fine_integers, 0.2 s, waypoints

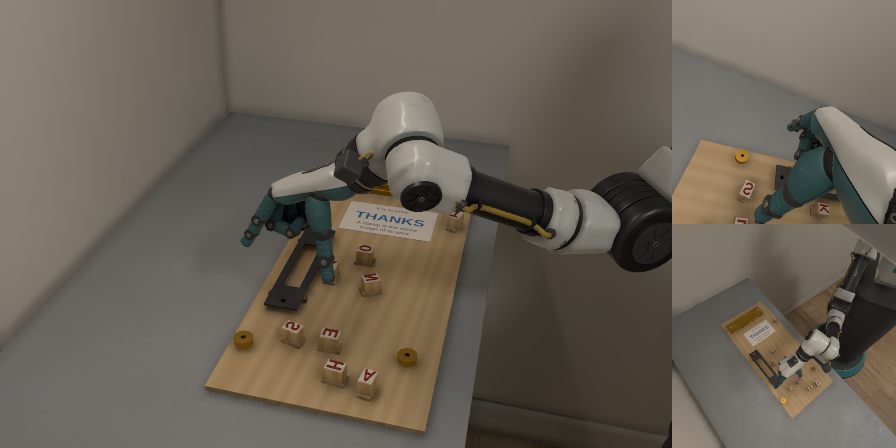R 637 -307 131, 24 8 -97, 72 -69 12, 72, tips 15 -12 123, 15 106 124, 6 44 75, -10 41 66, -21 39 59. Base. Camera 785 439 654, -23 -81 -53, -96 27 1
63661,-30691,13120,28418,12349,3977,7195,1509,-1228,12299,1542,10552,12378,594,4381,7463,-969,4055,6644,-2148,3890,5947,0,0,0

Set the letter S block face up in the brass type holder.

63439,-28827,13171,29975,11807,4652,7075,1492,-1200,12307,1566,10563,12422,583,4295,7512,-978,3977,6620,-2063,3913,5915,23,52,2
